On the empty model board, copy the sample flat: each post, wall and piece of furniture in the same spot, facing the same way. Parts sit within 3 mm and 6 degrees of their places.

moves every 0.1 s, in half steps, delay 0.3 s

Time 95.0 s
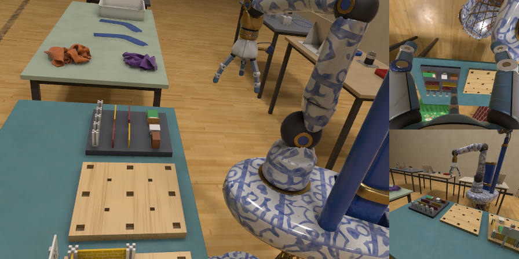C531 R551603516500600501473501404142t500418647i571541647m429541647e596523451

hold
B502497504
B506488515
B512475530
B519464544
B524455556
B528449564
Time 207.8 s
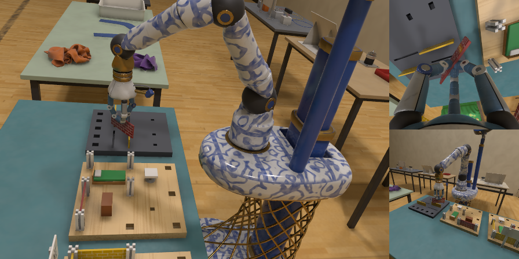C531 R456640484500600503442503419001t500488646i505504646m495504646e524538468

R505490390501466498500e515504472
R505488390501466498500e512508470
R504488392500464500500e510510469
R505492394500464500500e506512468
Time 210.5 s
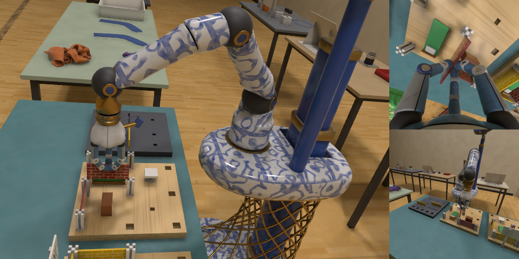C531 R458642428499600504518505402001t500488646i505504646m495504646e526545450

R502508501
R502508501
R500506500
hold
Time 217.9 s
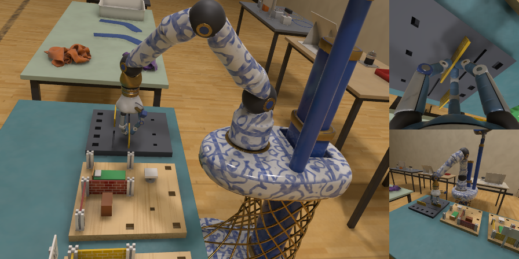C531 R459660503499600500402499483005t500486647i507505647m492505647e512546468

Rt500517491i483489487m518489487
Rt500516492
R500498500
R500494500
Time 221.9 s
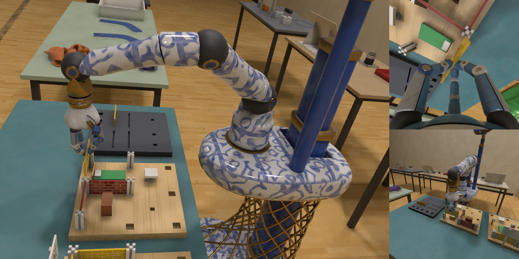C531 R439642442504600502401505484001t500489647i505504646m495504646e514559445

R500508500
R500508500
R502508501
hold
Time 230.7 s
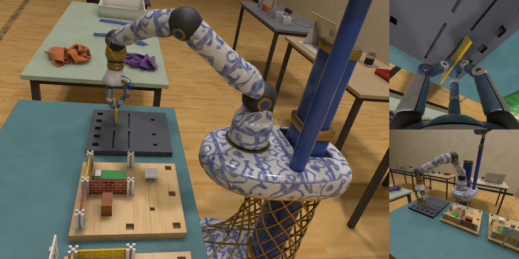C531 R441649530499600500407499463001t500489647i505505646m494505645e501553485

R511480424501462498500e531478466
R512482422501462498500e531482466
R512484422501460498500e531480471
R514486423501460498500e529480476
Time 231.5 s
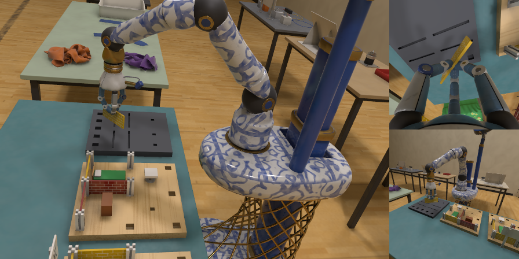C531 R446640498500600502442502418001t500489647i505505646m494505645e515542472

R512488422501460498500e524490482
R512488422500460500500e523490484
R512490422500462500500e521492483
R513496424500462500500e517496482
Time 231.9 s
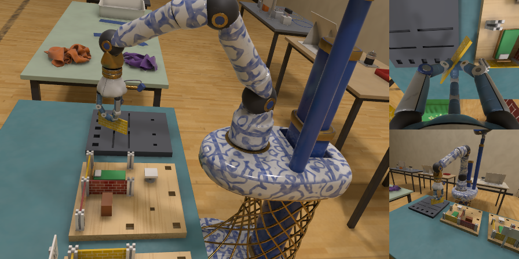C531 R449637482500600503467503406001t500489647i505505646m494505645e521540468

R513506431500462500500
R511518443500462500500
R507524466500468500500
R502524486500478500500
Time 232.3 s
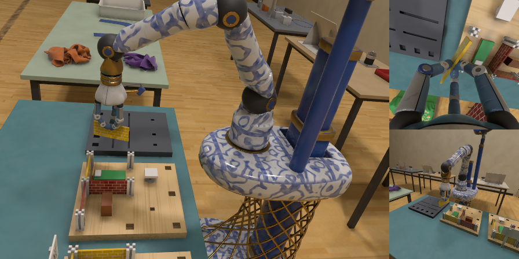C531 R451636466499600504495504400001t500489647i505505646m494505645e525539464

R502516496
R500510500
hold
R500502500
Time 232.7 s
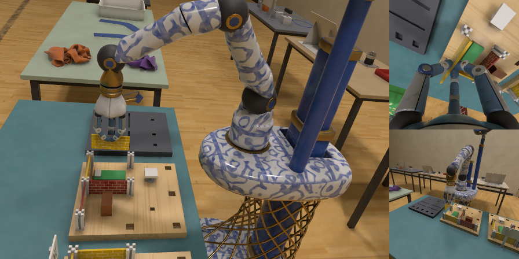C531 R452640459498600504515505401001t500489647i505505646m494505645e524540463

hold
hold
hold
R500500500500498500500
hold
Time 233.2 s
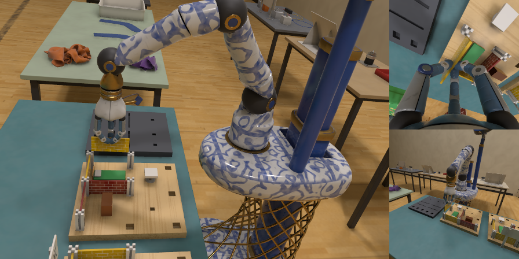C531 R452641459498600504515504401001t500489647i505505646m494505645e524540463

R500500500500500500500
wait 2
R501500503500498500500
R503502504502496501500
R503504504502496501500
R502504501
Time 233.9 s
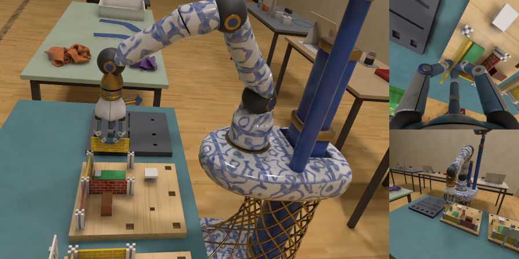C531 R452641459498600504516504401001t500489647i505505646m494505645e524540463

R500506500
R500508500
R500508500
R500508500
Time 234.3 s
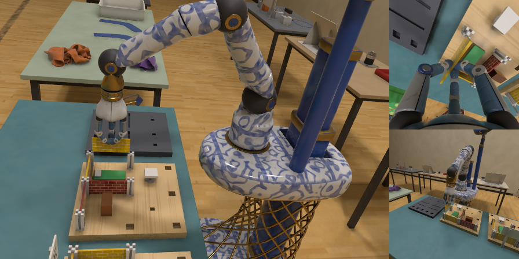C531 R453642460498600505518505402001t500489647i505505646m494505645e524540463

R500510500
R500510500
R499508502
hold
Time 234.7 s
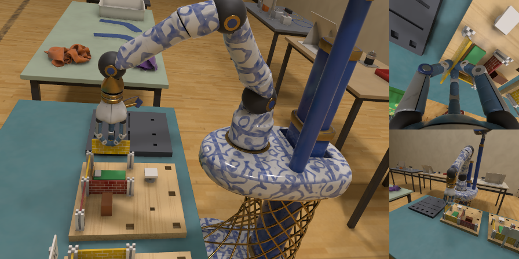C531 R453644460498600505518505402001t500489647i505505646m494505645e523541462

hold
R500500500
hold
hold
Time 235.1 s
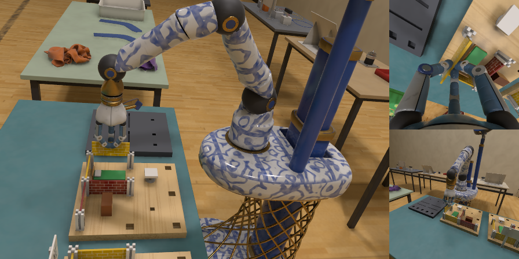C531 R453646460498600505518505402001t500489647i505505646m494505645e522541462

R500508500
R500516500
R500526500
R502530501
R502532501
R502532501
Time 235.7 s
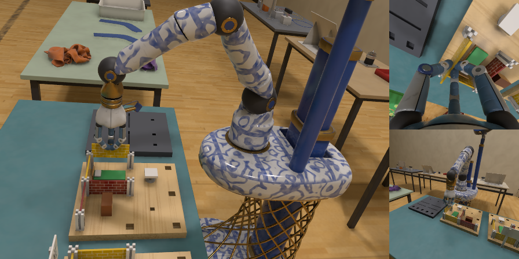C531 R452649460498600505518505402001t500489647i505505646m494505645e521542461

R500526500
R500518500
R500512500
hold
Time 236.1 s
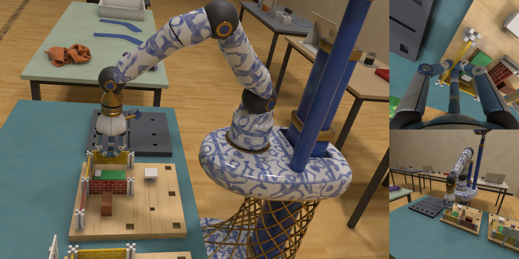C531 R453656460498600505518505402001t500489647i505505646m494505645e518545461

R500502500
hold
hold
Rt500510495i489492493m510493494
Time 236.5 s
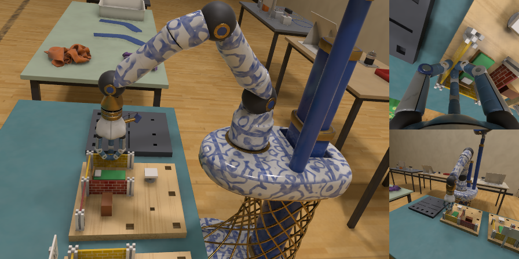C531 R453657459497600505518505402001t500489647i505505646m494505645e518545460

R500498500t500502499i497498499m503498499
Rt500499500i501500500m499500500
Rt500499500i501501500m499501500
Rt500499499i502501499m498501499
Rt500498499i502501499m498501499
Rt500494499i508504500m494503500
R500492500t500488500i514507500m489506501
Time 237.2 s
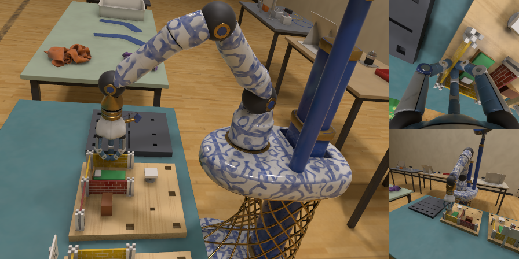C531 R453657459497600505518505402006t500486647i507506646m492506646e518545460

R502484501t500485500i517508501m484508501
R502470501t500483500i518509501m482509501
R499454502t500487500i514507501m485508501e521484503
R500436504i509505500
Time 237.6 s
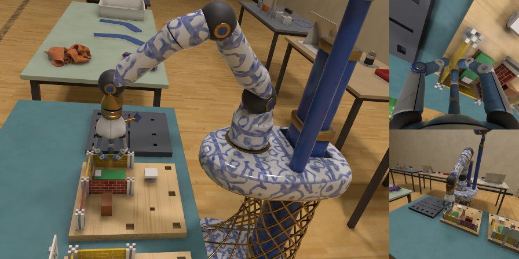C531 R453656460497600505518505402029t500475647i518512646m482511646e518544461

R503426508
R509420519
R515422534
R525434551
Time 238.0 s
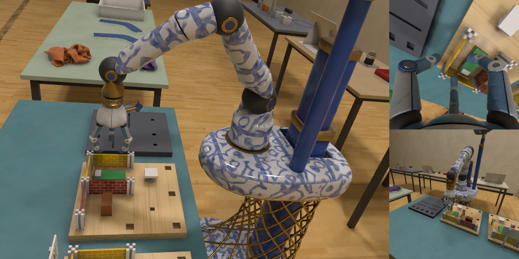C531 R453645460497600505518505402058t500462647i531519647m468518647e522541462

R530446567
R533460575
R534472578
R532482568
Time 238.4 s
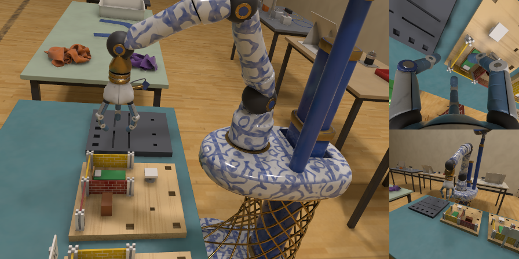C531 R458629471497600505518505402060t500462647i533519647m467519647e532532471

R526490552
R517494534
R507498519
R501498507
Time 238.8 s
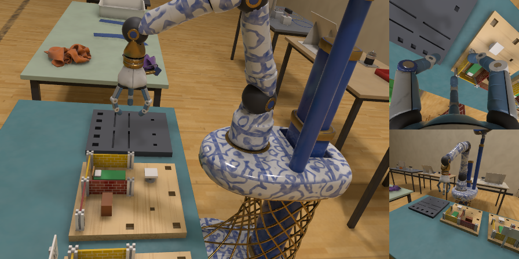C531 R465625485497600504518505402060t500462647i533519647m467519647e539528479

hold
hold
R500500500
hold
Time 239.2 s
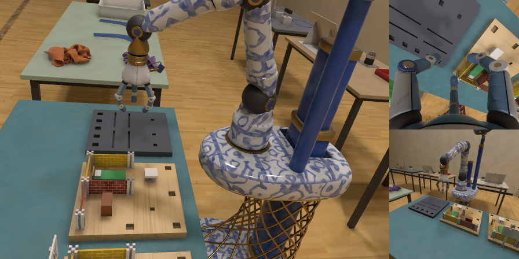C531 R465625487498600505518505402060t500462647i533519647m467519647e540528480

hold
hold
hold
hold
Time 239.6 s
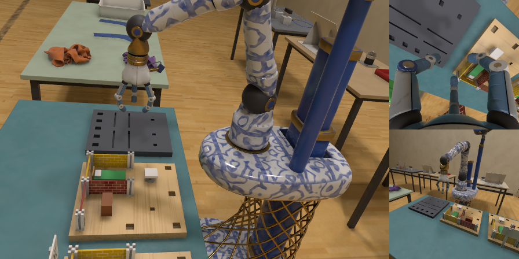C531 R465625487498600505518505402060t500462647i533519647m467519647e540528480

hold
hold
hold
hold
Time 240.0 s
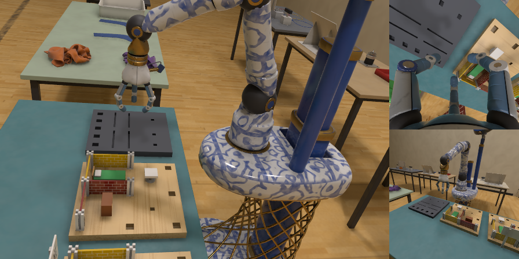C531 R465625487498600505518505402060t500462647i533519647m467519647e540528480

done
